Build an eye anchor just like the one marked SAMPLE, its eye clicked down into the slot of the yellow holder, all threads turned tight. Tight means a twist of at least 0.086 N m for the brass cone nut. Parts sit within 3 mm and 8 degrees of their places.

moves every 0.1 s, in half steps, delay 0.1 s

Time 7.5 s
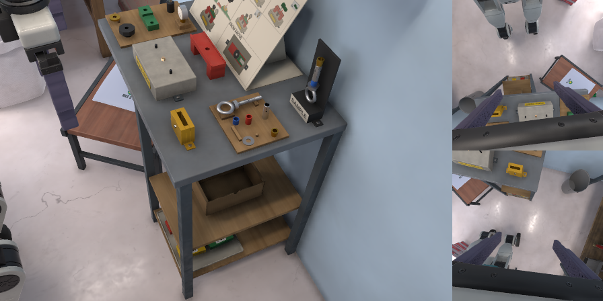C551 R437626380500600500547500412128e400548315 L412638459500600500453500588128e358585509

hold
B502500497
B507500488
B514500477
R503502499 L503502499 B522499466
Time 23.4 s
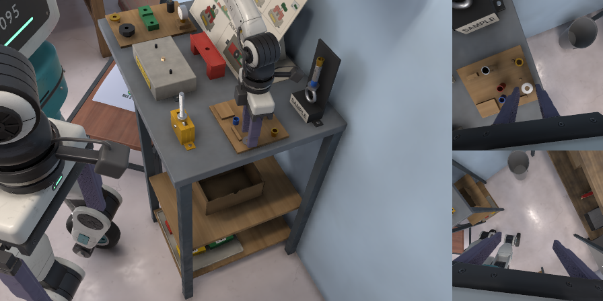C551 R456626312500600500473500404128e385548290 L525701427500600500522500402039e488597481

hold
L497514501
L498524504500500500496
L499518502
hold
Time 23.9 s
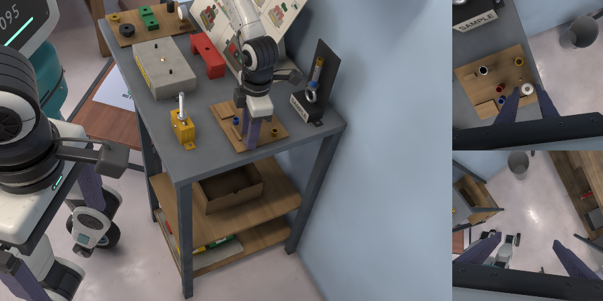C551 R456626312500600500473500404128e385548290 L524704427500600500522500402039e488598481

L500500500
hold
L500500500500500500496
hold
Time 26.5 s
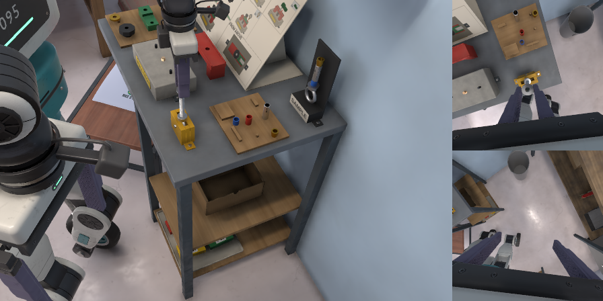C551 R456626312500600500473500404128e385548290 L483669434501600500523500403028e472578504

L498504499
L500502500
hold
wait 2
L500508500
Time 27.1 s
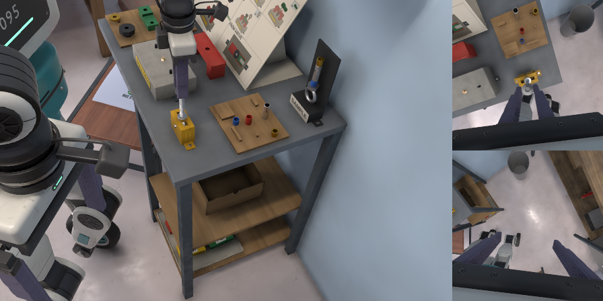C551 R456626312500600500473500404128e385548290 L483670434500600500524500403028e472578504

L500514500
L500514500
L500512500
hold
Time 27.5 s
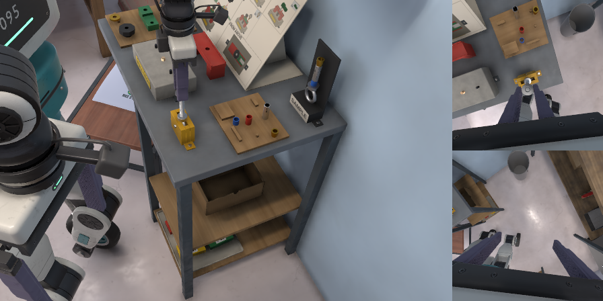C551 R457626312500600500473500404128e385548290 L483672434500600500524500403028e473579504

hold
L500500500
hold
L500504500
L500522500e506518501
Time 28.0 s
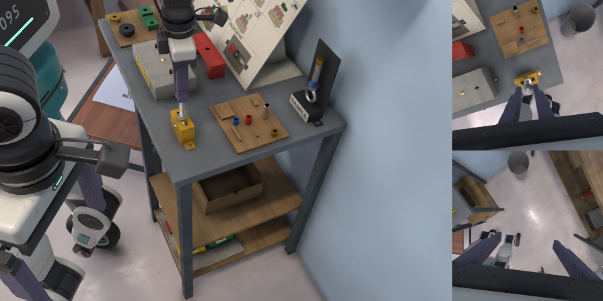C551 R457626312500600500473500404128e385548290 L483673434500600500524500403028e473580504

L500542500e513536501
L500556500
L500560500e514540498
L500552500e511542501
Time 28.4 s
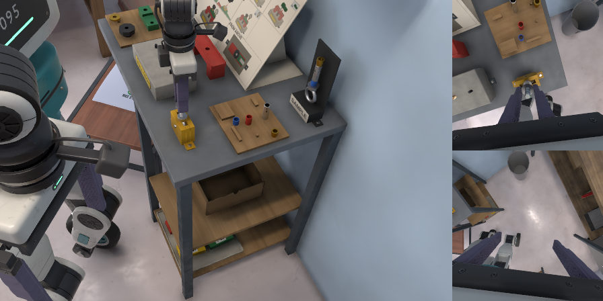C551 R457626312500600500473500404128e385548290 L483683434500600500524500403028e476586503

L500538500500500500511
L500520500
L500506500
L500502500
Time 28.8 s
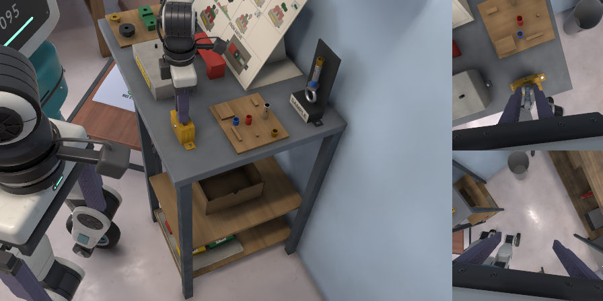C551 R457626312500600500473500404128e385548290 L483690434500600500524500403028e478592502

hold
hold
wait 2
L522496506
L547494513498500499487
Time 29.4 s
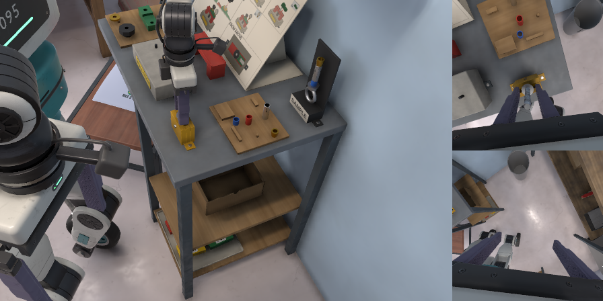C551 R456626312500600500473500404128e385548290 L483690434500600500524500403039e478592502

L567498517498498499500
L582502522500496500500
L590508524500494500500
L592516525500492500500
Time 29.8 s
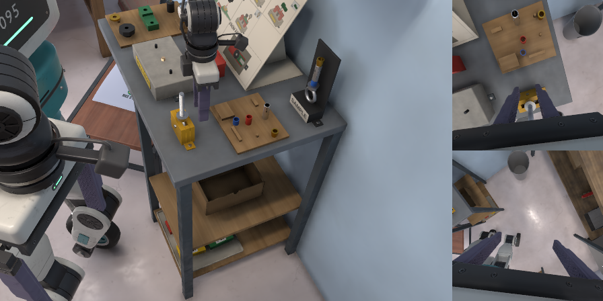C551 R456626312500600500473500404128e385548290 L497690437500600500525500403031e477593504

L582524522501494498500
L567528517501494498500e513510482
L540532509e513512482
L516532503e506510492
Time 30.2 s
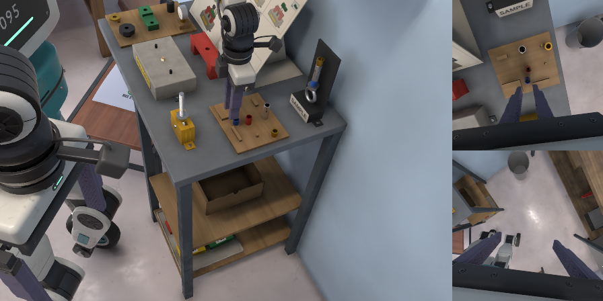C551 R457626312500600500473500404128e385548290 L515695442499600500530500405026e480596500

L504522500
L502508501
L500500500
hold
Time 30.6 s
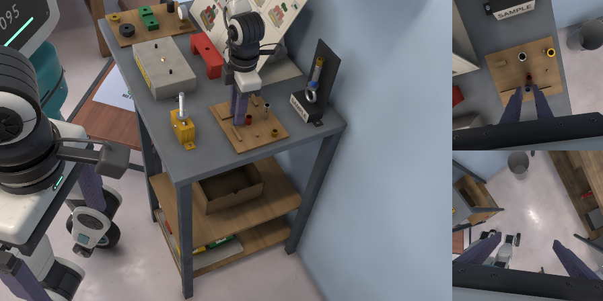C551 R457626312500600500473500404128e385548290 L517699442500600500530500405026e481598498

L500500500
hold
hold
L498510499
L498518499500500500496
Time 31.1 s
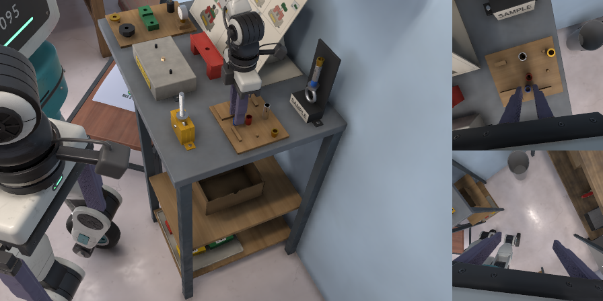C551 R456626312500600500473500404128e385548290 L517700442500600500530500405026e481598498

L500514500
hold
hold
L500500500500500500496
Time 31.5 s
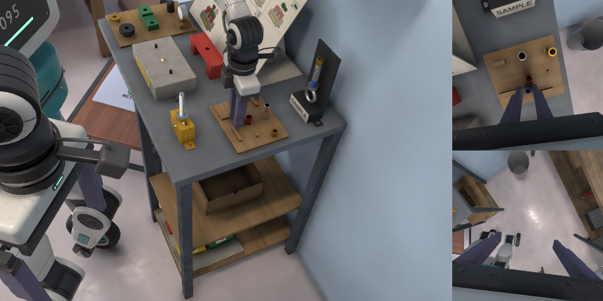C551 R457626312500600500473500404128e385548290 L517702442500600500530500405022e481599498

L500500500500500500496
L500500500500500500496
L500500500500500500496
L500500500500500500496
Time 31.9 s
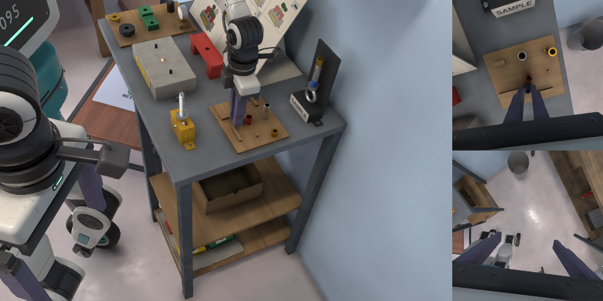C551 R456626312500600500473500404128e385548290 L517702442500600500530500405016e481599498

hold
L500496500500500500496
L500478500500494500496
L496456498500488500500
L483436494500486500505
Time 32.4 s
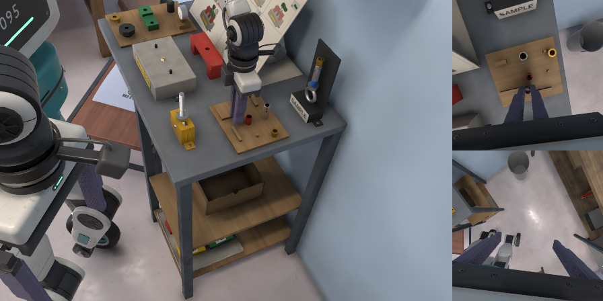C551 R457626312500600500473500404128e385548290 L517699442500600500533500406016e481598498

L467424491500482500500
L447422487500482500500
L431424482501484503500
L427426482501484503500e480462515
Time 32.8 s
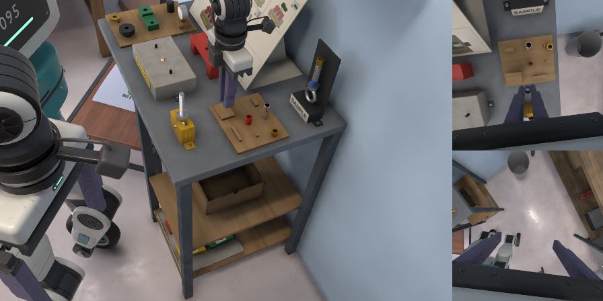C551 R456626312500600500473500404128e385548290 L508682440501600499545499411015e477591504

L425428481501484503500
L423444480501484503500
L425462481501486503500
L439484485499490502500
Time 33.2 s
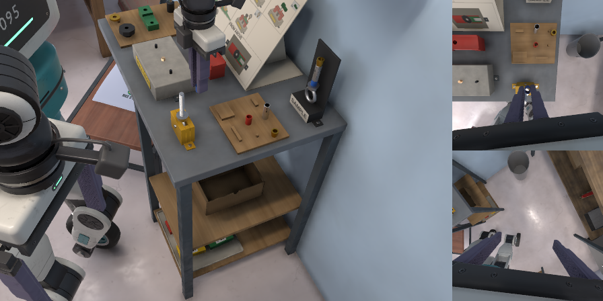C551 R456626312500600500473500404128e385548290 L491668436501600500556499417015e473584507

L455498488499494502500
L477504494499496502500
L493504497
hold
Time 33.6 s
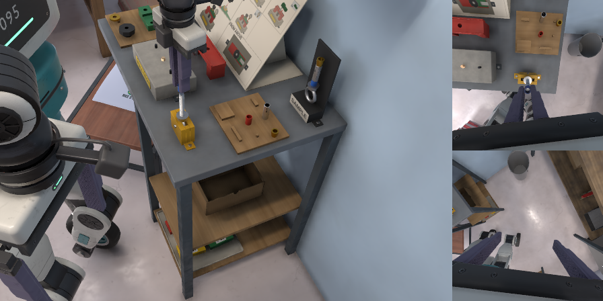C551 R456626312500600500473500404128e385548290 L483667434501600500560499420015e472583507

L500502500
hold
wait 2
L502506501
L502512501
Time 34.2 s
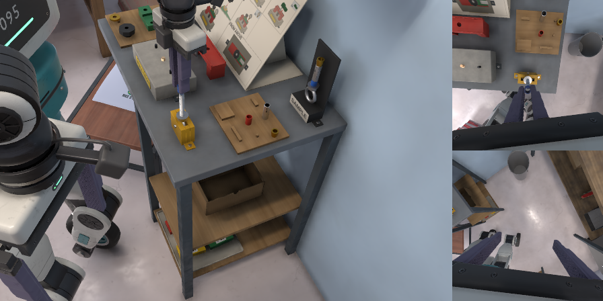C551 R456626312500600500473500404128e385548290 L483668434500600500560499420015e472583507

L502514501
L500512500
L500508500502500501500
hold
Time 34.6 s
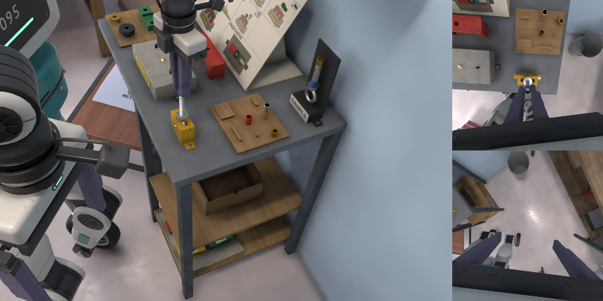C551 R456626312500600500473500404128e385548290 L483670434500600500560500420015e473584506

hold
hold
L500520500
L500542500e509512495
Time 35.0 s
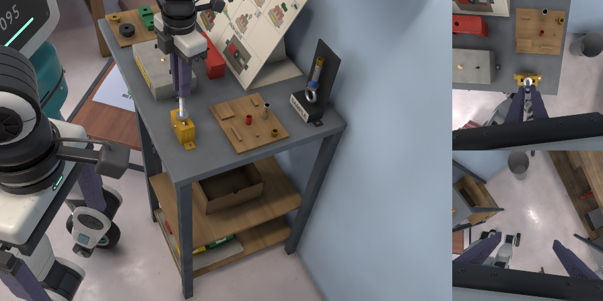C551 R456626312500600500473500404128e385548290 L483671434500600500560500420015e473584506

L500556500e512516492
L500560500e514520489
L500550500
L500536500500500500511
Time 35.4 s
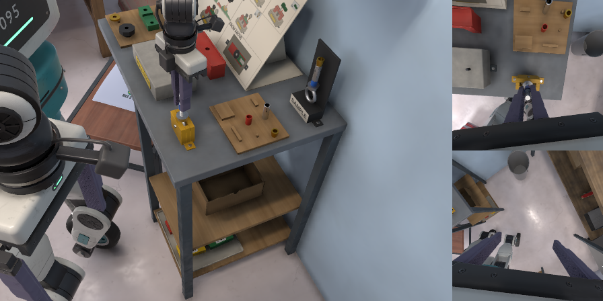C551 R456626312500600500473500404128e385548290 L483683434500600500560501420015e476588504

L500520500
hold
hold
hold
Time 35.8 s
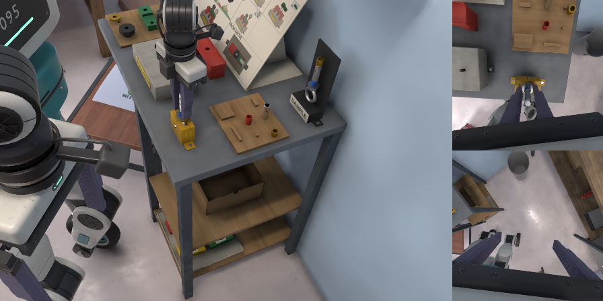C551 R457626312500600500473500404128e385548290 L483687434500600500560501420026e477590503

hold
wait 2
L518498513
L537496526
L555494534
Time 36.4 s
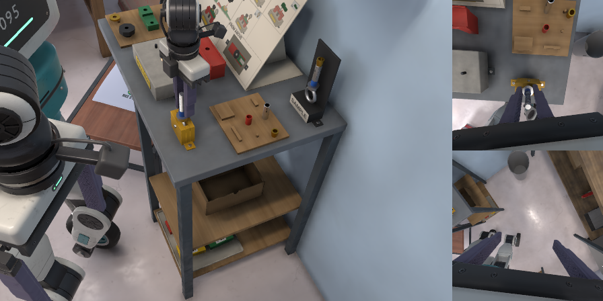C551 R456626312500600500473500404128e385548290 L486687436500600500560500420026e476590504

L572494535
L584498528
L592500520501500498500e510498487
L595500517e517500477
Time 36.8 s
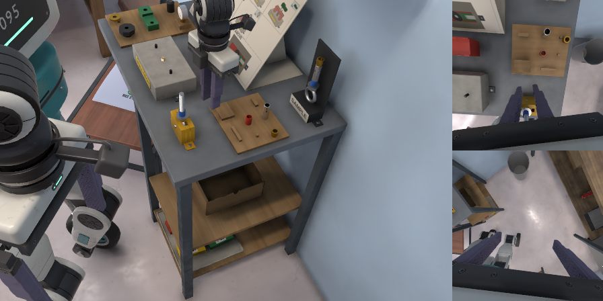C551 R456626312500600500473500404128e385548290 L502686442499600500560501420026e474591507

L594500516e518502475
L593502518e519506473
L593500518e520508470
L583506516e521514468
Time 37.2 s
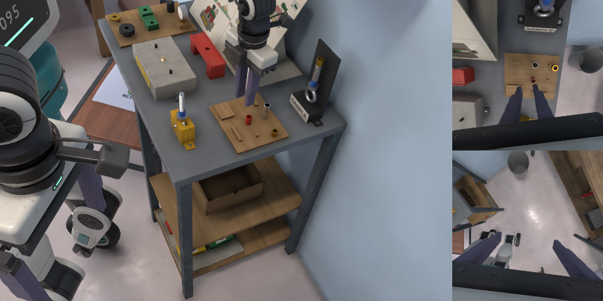C551 R456626312500600500473500404128e385548290 L524686446499600500560501420026e479592501

L569512512499500497500e521516468
L542524508
L518528504
L506520501
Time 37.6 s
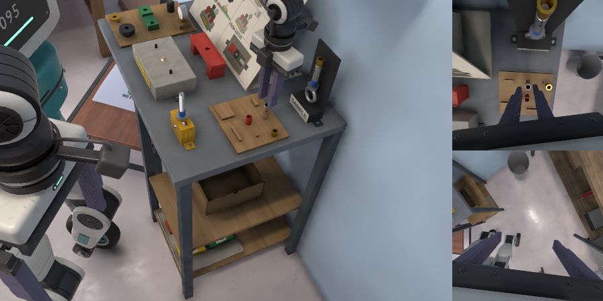C551 R457626312500600500473500404128e385547290 L536690448499600500560500420026e483595494

hold
hold
hold
hold
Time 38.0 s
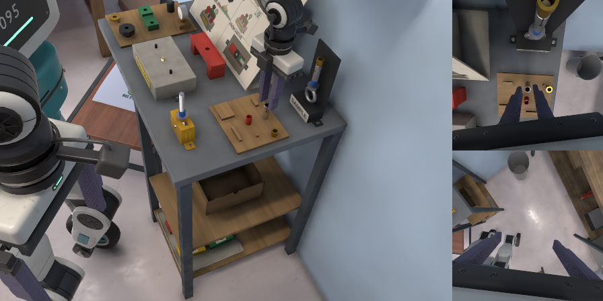C551 R456626312500600500473500404128e385548290 L537691448500600500560500420026e483597493

L500512500
L498524499
L498528499
L500522500
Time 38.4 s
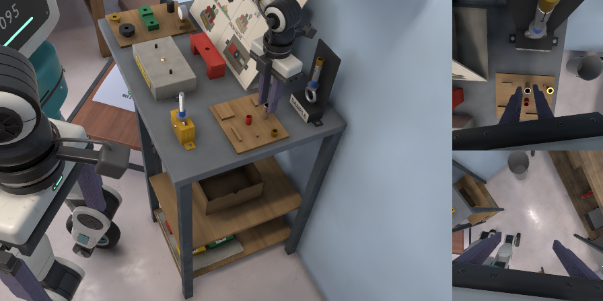C551 R457626312500600500473500404128e385548290 L536695448500600500560500420026e483598493

L500512500
hold
hold
L500500500500500500496
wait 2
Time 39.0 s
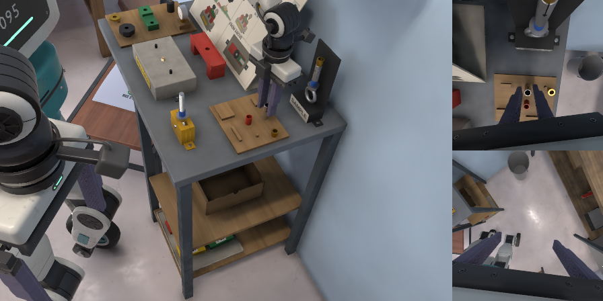C551 R456626312500600500473500404128e385548290 L536697448500600500560500420026e484599493

hold
L500500500500500500496
hold
L500500500500500500496
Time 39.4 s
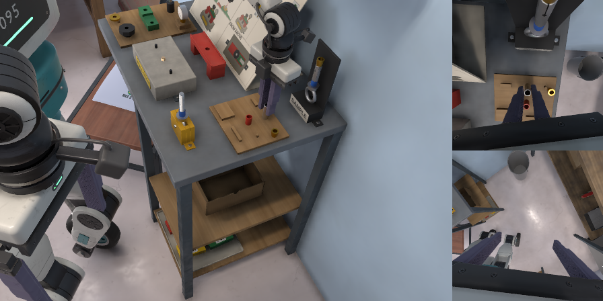C551 R456626312500600500473500404128e385548290 L536697448500600500560500420018e484599493

hold
L500500500500500500496
hold
L500496500500500500496
L500480500500498500500
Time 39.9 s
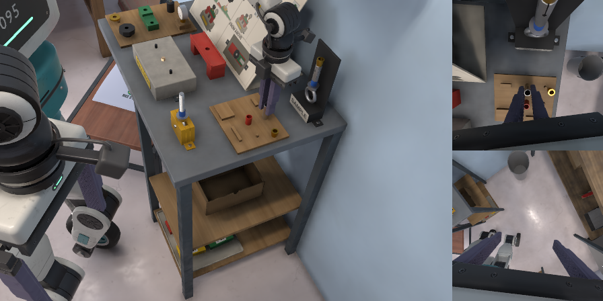C551 R457626312500600500473500404128e385548290 L536697448500600500560500420016e484599493

L496462498500494500500
L483446494500492500500
L467436491502490501500
L445438486501492503500
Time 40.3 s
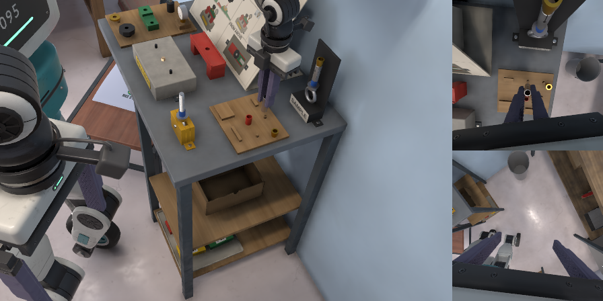C551 R457626312500600500473500404128e385548290 L534688447501600500563499423016e482596495

L426446479499494502500
L418452478499494502500e472466531
L416454477499494502500
L416454477501494503500
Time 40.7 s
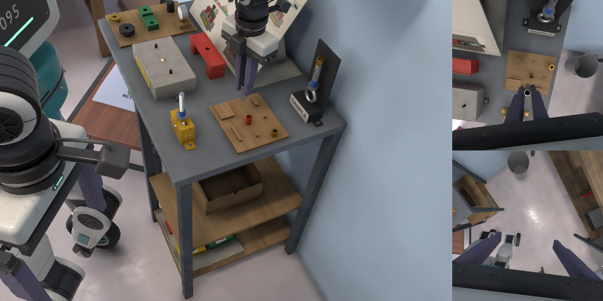C551 R456626312500600500473500404128e385548290 L517676443501600500567499426016e477588502

L416452477501494503500
L416452477501494503500
L416456477499494502500
L420470477499494502500
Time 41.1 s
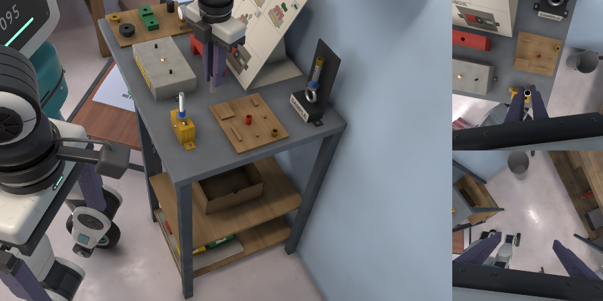C551 R457626312500600500473500404128e385548290 L499665438501600500571499429016e472583507

L428484480501494503500e497484497
L444494483501496503500e501484494
L460500486499498502500e501490494
L479504493499498502500
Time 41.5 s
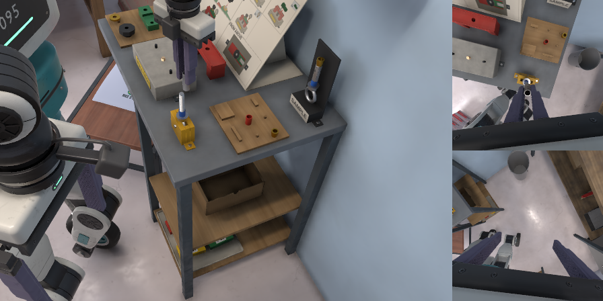C551 R456626312500600500473500404128e385548290 L484662434501600500573500432016e471579507

L494504499
hold
L500502500
hold
hold
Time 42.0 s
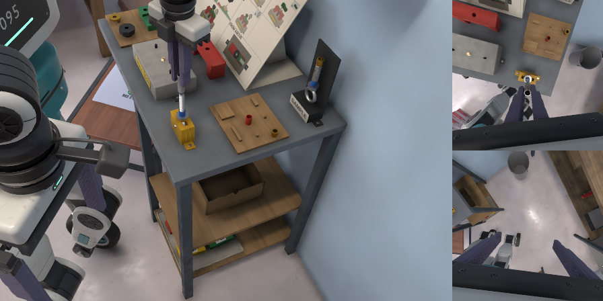C551 R457626312500600500473500404128e385548290 L483662434500600500574500433016e471579506

hold
L500506500
L500512500
L500514500
L500512500
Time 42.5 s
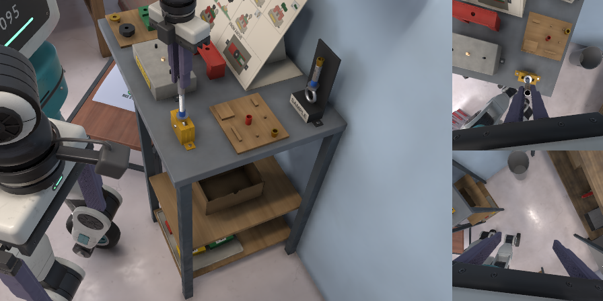C551 R457626312500600500473500404128e385548290 L483664434500600500574500433016e471580506

L500508500
hold
hold
hold
L502514501
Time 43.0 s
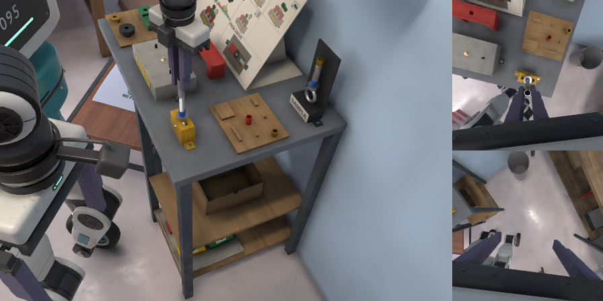C551 R457626312500600500473500404128e385548290 L483666434500600500574500433016e472580506

L502532501
L500542500
L500544500
L500538500
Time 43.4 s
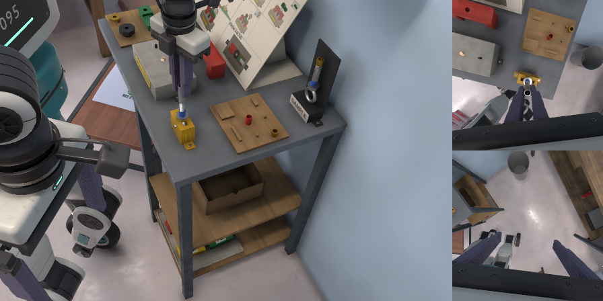C551 R457626312500600500473500404128e385548290 L483672434500600500574500433016e473583505

L500528500500500500511
L500514500
L500506500
hold
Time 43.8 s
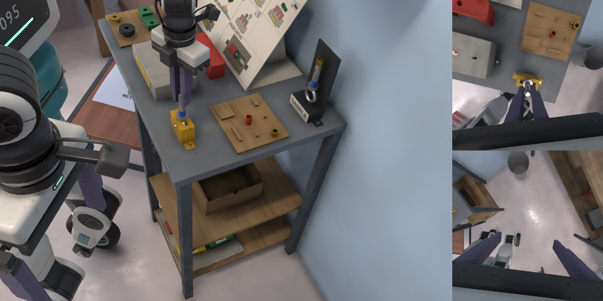C551 R457626312500600500473500404128e385548290 L483678434500600500574500433016e475586504

hold
hold
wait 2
L516496518
L536494536500500500503
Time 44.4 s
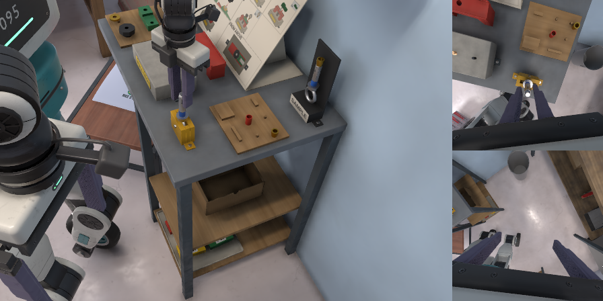C551 R456626312500600500473500404128e385548290 L483678434500600500574500432027e475586504

L560504532500494500500e489502515
L581514520500488500500e505500494
L596522502500482500500
L602530489500478500500
